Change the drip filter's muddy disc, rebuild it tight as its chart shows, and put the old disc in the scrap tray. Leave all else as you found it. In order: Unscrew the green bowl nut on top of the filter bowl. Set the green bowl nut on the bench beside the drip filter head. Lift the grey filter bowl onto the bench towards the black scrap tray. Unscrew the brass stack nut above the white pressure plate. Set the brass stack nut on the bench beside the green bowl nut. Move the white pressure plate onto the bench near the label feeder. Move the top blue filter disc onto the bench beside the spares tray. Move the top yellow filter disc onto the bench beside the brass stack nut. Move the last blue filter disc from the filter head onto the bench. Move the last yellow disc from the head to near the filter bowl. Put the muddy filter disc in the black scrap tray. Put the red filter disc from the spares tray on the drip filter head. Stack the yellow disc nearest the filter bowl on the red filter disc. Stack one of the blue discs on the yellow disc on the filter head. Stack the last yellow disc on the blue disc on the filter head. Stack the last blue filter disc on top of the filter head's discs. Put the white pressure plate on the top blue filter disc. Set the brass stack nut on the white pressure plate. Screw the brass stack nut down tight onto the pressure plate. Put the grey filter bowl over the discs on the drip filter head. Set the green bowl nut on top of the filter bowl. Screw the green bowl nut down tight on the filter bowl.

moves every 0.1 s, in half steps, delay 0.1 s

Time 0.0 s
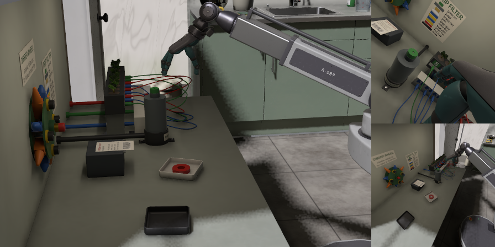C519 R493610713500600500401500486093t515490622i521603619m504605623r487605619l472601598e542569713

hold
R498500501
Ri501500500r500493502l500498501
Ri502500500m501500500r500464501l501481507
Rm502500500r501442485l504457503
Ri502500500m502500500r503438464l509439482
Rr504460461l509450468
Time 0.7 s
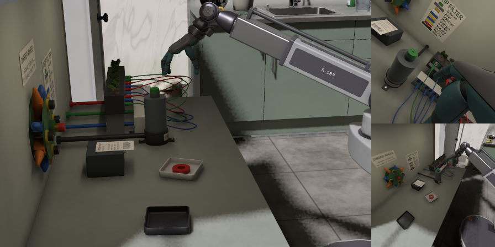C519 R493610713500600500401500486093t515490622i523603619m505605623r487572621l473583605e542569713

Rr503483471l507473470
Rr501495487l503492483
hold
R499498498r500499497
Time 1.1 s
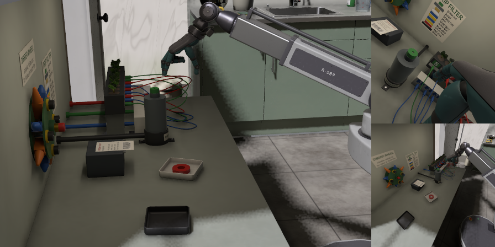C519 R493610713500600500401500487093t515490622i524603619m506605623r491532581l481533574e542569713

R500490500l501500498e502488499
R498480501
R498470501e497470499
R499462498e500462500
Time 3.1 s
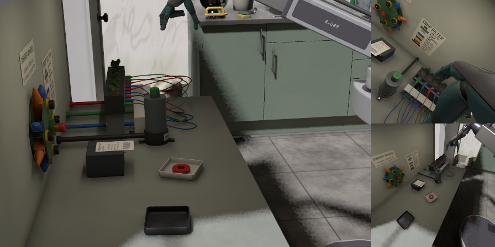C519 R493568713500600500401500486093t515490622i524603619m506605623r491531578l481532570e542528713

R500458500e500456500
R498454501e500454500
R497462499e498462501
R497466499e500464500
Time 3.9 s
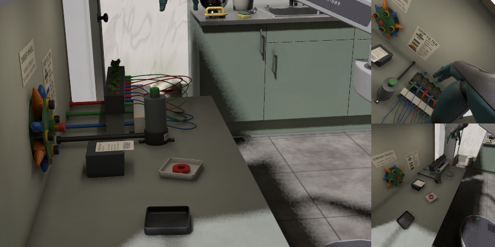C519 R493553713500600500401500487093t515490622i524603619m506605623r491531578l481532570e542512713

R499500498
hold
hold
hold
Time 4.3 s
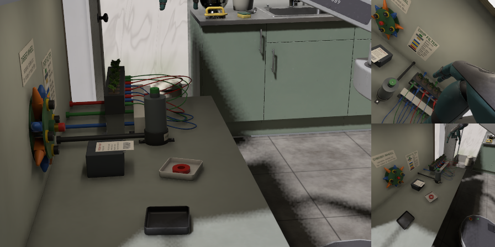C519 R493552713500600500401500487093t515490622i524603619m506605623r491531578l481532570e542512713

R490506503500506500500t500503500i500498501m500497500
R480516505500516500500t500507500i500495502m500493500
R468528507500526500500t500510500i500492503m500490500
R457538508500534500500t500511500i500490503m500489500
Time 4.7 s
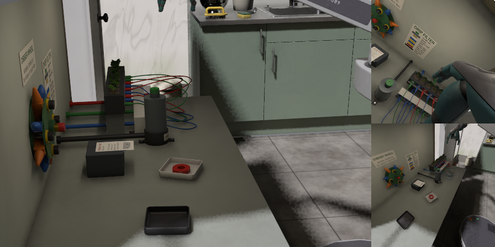C519 R491555714500600500400500495090t515495622i524600620m506601623r491531578l481532570e541513713

R451548509500544500500t500511500i500489502m500489500
R447554510500552500500t500511500i500489501m500489500
R448556508502556499500t500510500i500489501m500489500
R453556505502558499500t500508500m500490500
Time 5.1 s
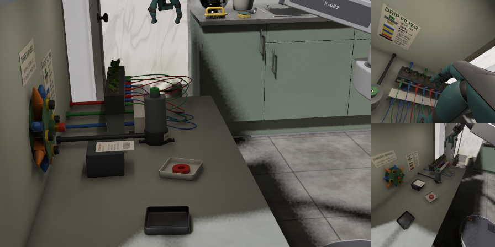C519 R479567716501600500406501534061t515509622i524585623m506585623r491531578l481532570e529524705

R460554500501558502500t500506500i500494500m500495500
R467552496501558502500t500505500m500497500
R474550493502558499500t500499500
R480546486502558499500t500499500i500499500
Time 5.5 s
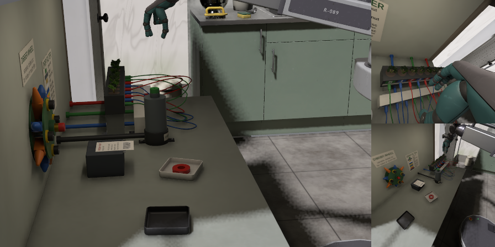C519 R472578716500600499429501571049t515516622i524579623m506580623r491531578l481532570e518533696

R485544478502558499500
R489542474502558499500t500507499i499495500m500495499r500500498l501500499
R495538467500558500500t500501500i500499500m500499500r500500499l501500500
R498536461500558500500t500504500i500498500m500498500
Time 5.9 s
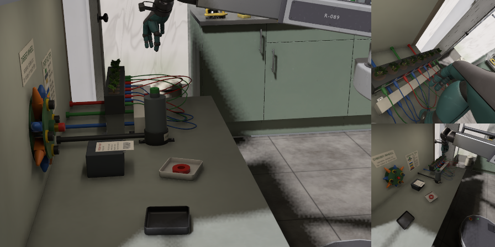C519 R470587710500600500466500594043t515518622i523576623m506577623r491531577l482532570e507541684

R502532454500558500500t500499500i500502500m500502500
R505528446500556500500i500502500
R508524438499556498500
R509518437499554498500
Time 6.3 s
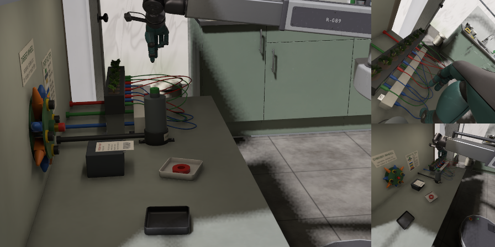C519 R471593701499600500503500600046t515517622i524578623m506578623r491531578l482532570e500546675

R508512440499546498500
R508508449499536498500
R507506459499528498500
R505504469499520498500
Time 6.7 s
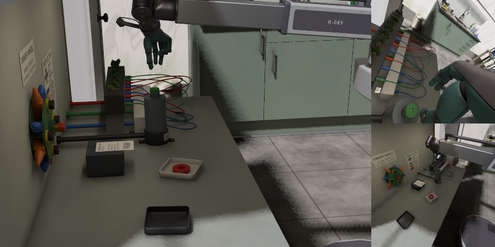C519 R473596688499600501534499594046t515517622i524578623m506579623r491531578l482532570e492548664

hold
R501500497
hold
hold
hold
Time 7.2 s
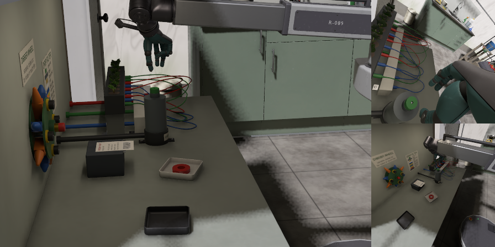C519 R473596685500600500540500592046t515517622i524578623m506579623r491531578l482532570e490549660

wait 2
R496500502498502501500
hold
R499500503500500500500
hold
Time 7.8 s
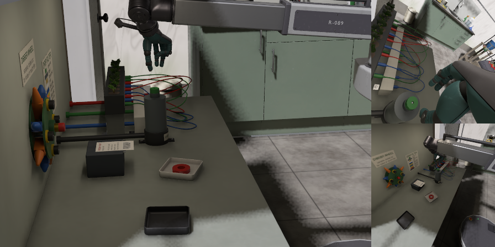C519 R473596686500600500541500591046t515517622i524578623m506579623r491531578l482532570e490548661

hold
R497512504500502500500
R494526505500504500500
R492540506500508500500
R495548507500510500500
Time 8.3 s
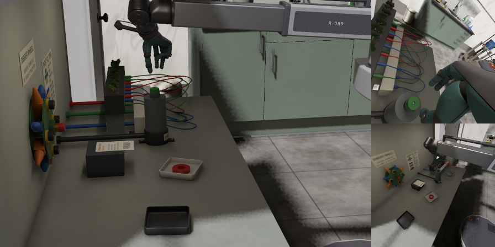C519 R473599686500600500542500591046t515517622i524578623m506579623r491531578l482532570e489551662

R496554506500510500500
R497550504500508500500
R498542501500506500500
R498534501500506500500t500501500i500498500m500499500
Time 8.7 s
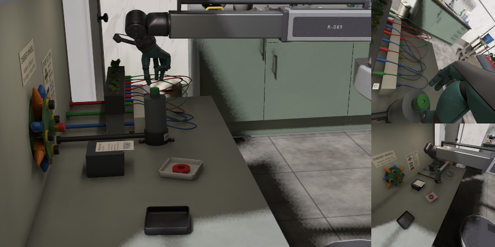C519 R472610687500600500548500588046t515517622i524578623m506579623r491531578l482532570e486561663

R498524501t500505500i500495500m500495500
R500518500500504500500t500508500i500491500m500492500
Rt500511500i500490500m500490500
Rt500510500i500489500m500489500
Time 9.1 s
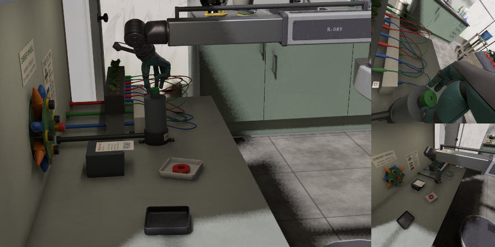C519 R471616687500600500551500586038t515521622i524574623m506574623r491531578l482532570e485566663

Rt500509500i500495500m500493500
Rt500497500i500494500m500498501
Rt501509497i499495499m500496498r500500499l501500500
Rt502520493i498490498m500491496r500499496l501499496
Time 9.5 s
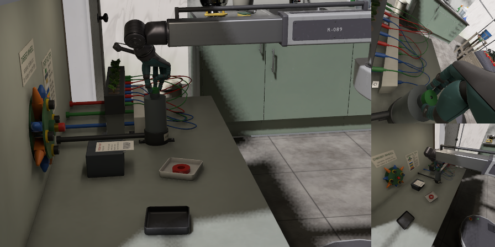C519 R472616687500600500552500586027t515525623i524566623m506567624r491531578l482532570e485566663

R498502501500496500500t503529488i498487496m500487494l502499496
R498500501500478500500t503527489i498487496m500488495r500499496
R498500501500454500500t503528489i498485496m500487495r500499496l502500496
R499500503500426500500t503527490r500499496l501499496
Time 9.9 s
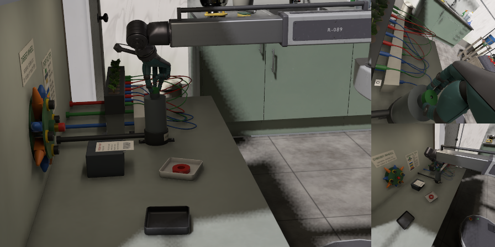C519 R471616687500600500542500591023t515527622i524565623m506566622r492530574l483531566e487566663

R499500503498404501500r500499496
R499500503498396501500m499487495r500499496l501499496
R499500503500392500500
R498500501501392502500r500499496l501500497
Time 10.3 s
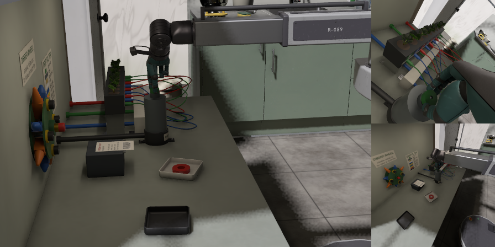C519 R471616687501600500472501596023t515527622i523565623m506565622r492529570l483530561e504566663

R498500501499392503500t503528489m500488495r500499496
R499500503498394501500
R499500503498392501500r500500496l500501499
R499500503498392501500
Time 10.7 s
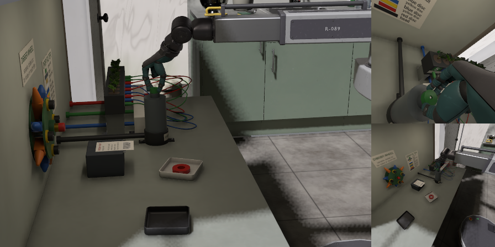C519 R471616687501600500411501546023t516527622i523565623m506565622r492528567l484530558e521566675

R499500503498394501500
R499500503496394502500
R499500503496392502500
R498500501498392501500
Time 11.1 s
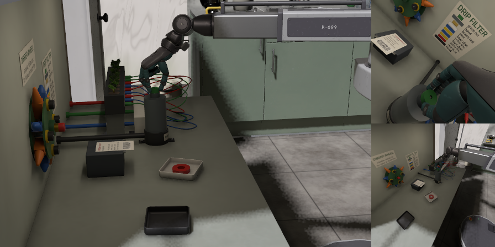C519 R472616687500600501405501469023t517527622i524565623m506565622r492528565l483531557e522566693

R496498502497392499500t500527489r500501497
R496498502496392497500
R499500503497392499500t500521493i499488498m500491497r500500498
R499498503497400499500t500507498i500496499m500497499r500499500l500500501
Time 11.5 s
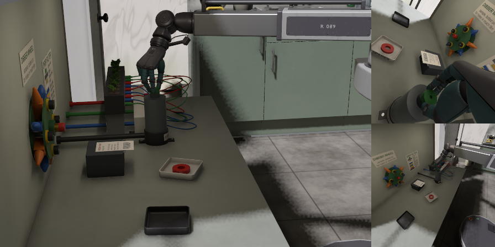C519 R472616687499600501457501410023t517527622i524565623m506565622r492529564l483531557e507566707

R496498502498416496500t500499500i499500500m500500499r500499501l500500501
R496500502498464496500i499501500m500500499r500500501l501500500
R499500503499516498500t500499500m500501500l501500500
R501500502499564498500t500499500i500500499
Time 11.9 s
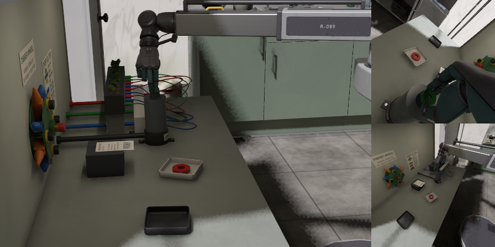C519 R471616687499600500494500400026t517525622i524568624m506566622r492528565l483531557e494566710

R500500500499594498500t500497500i500502499m500503500
R500500500500606500500t500494500i500507499m500506500r499500503l500500503
R500498500500608500500t499496500i500508499m500506500r499501506l499500505
R500498500500608500500t499498500i500505500l499501510
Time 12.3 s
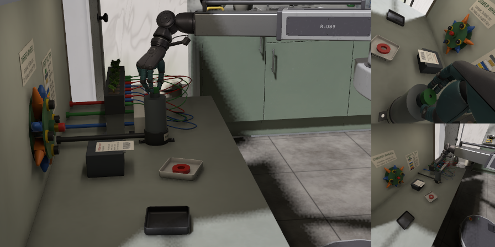C519 R471616687501600500435501424034t517522622i524572623m506571623r492528567l483531558e508566707

R498500501501608502500t499501500i500501500r500500505l500500506
R499500498501608502500t499501500i500498501r500500504
R499500498501610502500r500501503l500501502
R499500498503608501500r500501503l500501502
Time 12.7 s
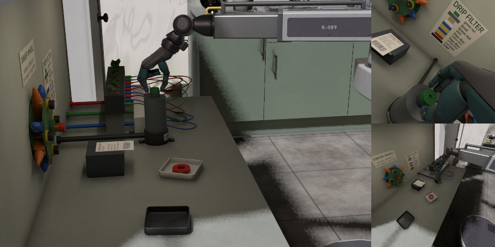C519 R472616687501600499400501494037t516521622i524574623m506573623r492529574l482531565e522566692

R499500498502608499500l500501502
R497500499502610499500r500501503l500501504
R496500502503608501500l500501504
R498500501503608501500
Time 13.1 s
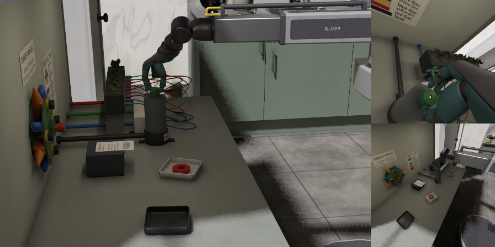C519 R472616687500600499427501568037t515521622i524573623m506573623r492530577l482532569e520566674

R498500501502610499500
R498500501501610497500
R498500501501608497500t500502500i500495500m500499500
R499500498501606497500t500506500i500492500m500495500
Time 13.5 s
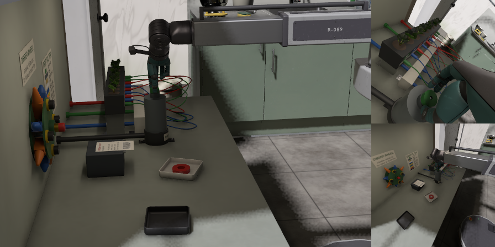C519 R472616687499600499498501600037t515521622i524573623m506573623r492531579l482533570e504566663

R500500500501596497500t500509500i500492500m500492500
R498498501502560495500t500510500i500493499m500490500
R498498501500522496500t500506498i499495499m500499499r500500498l501500500
Rt502515494i499491498m500496497r500499496l501499497
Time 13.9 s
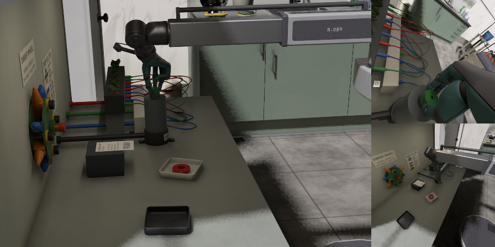C519 R471616687500600500551500586024t514526623i524565623m507567623r492531579l482533570e486566663

Rt504524490i498487497m499491495l501499496
R500498500500496500500t503522492i498488497r500499496l501499496
R501498502500478500500t503518494m499492498r500499496l501499496
R503498501500456500500r500499496l501500496
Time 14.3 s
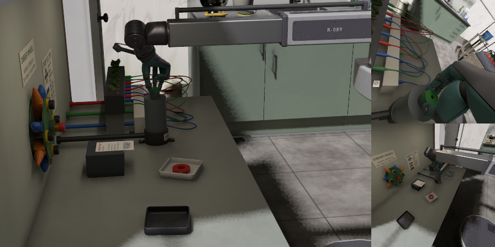C519 R471616687500600500548500587022t515528622i524564623m506567622r492530575l483531566e485566663

R500498500500428500500m500493498r500499496l501500496
R500498500500404500500t501522492i499488497r500499496l501500496
R500498500500394500500t501524491i498486497m500492497r500499496l501500496
R501498502500392500500t501526489i498485496m500490496r500499496l500500496
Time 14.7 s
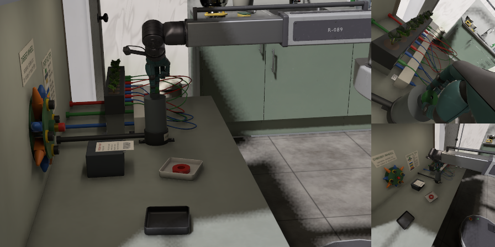C519 R471616687501600500492500600022t516528622i524564623m506566622r492529570l484531561e499566662

R501498502499390503500r500499496
R501498502499392503500r500500496l500500498
R501498502499392503500
R499498503498392501500
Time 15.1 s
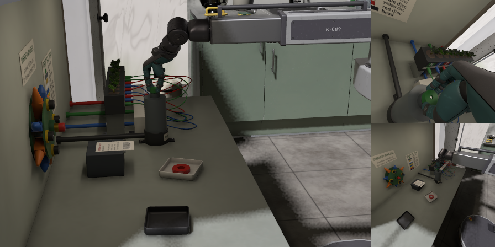C519 R471616687501600500416501555021t516528622i524563623m506566622r492528566l483531557e521566674

R499498503498392501500t500526490r500501498
R500498504498392501500
R500498504498394501500
R497498504496394502500
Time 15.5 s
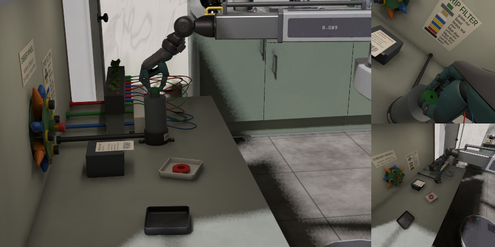C519 R472616686501600501401501488021t516528622i524563623m506566622r492529565l483531556e523566688

R497498504496390502500
R497498504498390501500
R497498504497390499500
R497498504497392499500t499520493i498489497m500493497
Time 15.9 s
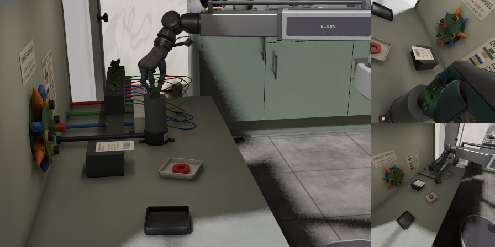C519 R472616686500600501448501414021t516528622i524563623m506566622r492529565l483531556e507566707

R496498502497400499500t500507498i499496499m500497499
R496498502499418498500t500499500i500501500m500501500r500499500
R496498502499464498500r500499500
R496498502499516498500t499499500m500501500r500500499
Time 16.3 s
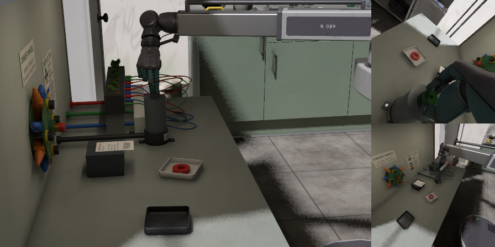C519 R472616687499600500500500400025t517526622i525566623m506567622r492528565l483531556e493566710

R498498501499564498500t499499500i499500500m500501500r500501500
R498500501500594500500t499497500i500502500m500503500
R498500501500606500500t499494499i499507499m500507500r500500503l500499503
R498500501500606500500t499496500i499508499r499500503l499500505
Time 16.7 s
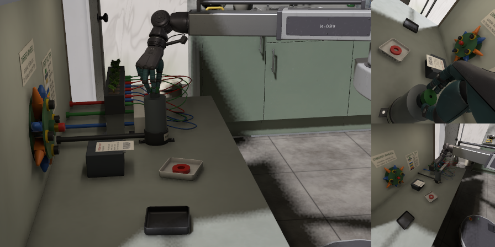C519 R472616687501600500451501413029t516524622i525568623m506570622r493529565l483531557e503566709

R500500500501608502500i499506499m500503500r499502509l499501510
R500500500501608502500i500501500
R500500500501608502500t500501500r500502506l500500503
R500500500503606501500r500501503l500500504
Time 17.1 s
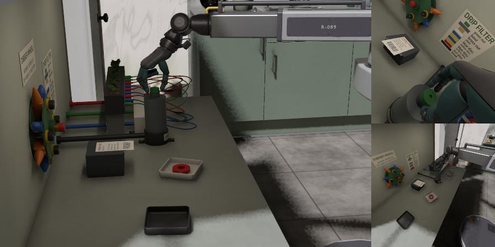C519 R472616687501600499403501475038t515521622i524574623m506574622r492530574l482532566e520566697

R499500498503608501500m500499501r500501503l500500504
R499498498503608501500l500501505
R497500499502608499500
R498500501502610499500
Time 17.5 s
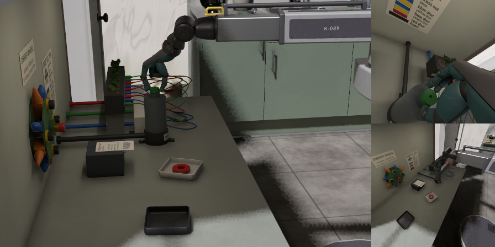C519 R472616687500600499414501552036t515522622i524573623m506573623r492532578l482532570e523566678

R498500501504610498500
R498500501504608498500
R498500501504608498500
R500500500503610496500t500501500m500497500
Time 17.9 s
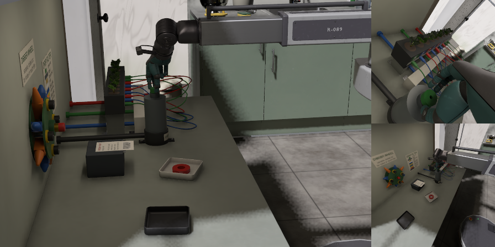C519 R472616687499600499478501598036t515522622i524573623m506573623r492532578l482532570e509566664

R499500498501606497500t500505500i500496500m500494500
R498500501501594497500t500508500i500493500
R498498501500558496500t499511500i500490500m500494500
R500498500500522496500t500499500i500494500m500494500
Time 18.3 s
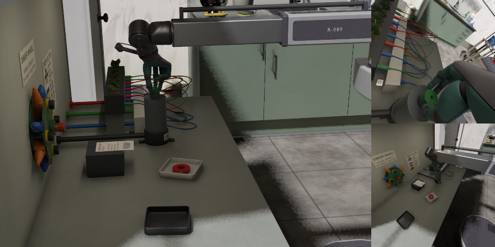C519 R472616687499600500548500588028t515525622i524569623m506568623r492532578l482532570e489566662

Rm500499499
Rt502512496i499497499m500495497r500499498l500500499
R498500501500496500500t503524492i498493498m500491496r500499496l501500497
R498500501500478500500t504531488i498489497m500487495l502499496
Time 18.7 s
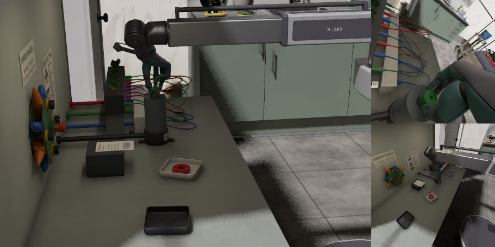C519 R472616687500600500551500586024t514526622i524566623m506565622r492531577l482532569e486566663

R498500501500454500500t504529489i498488497r500499496l502499496
R499500503498426501500t503527489r500499496l502499496
R499500503498404501500i498487497r500499496l501499496
R499500503500396500500r500499496l501499496
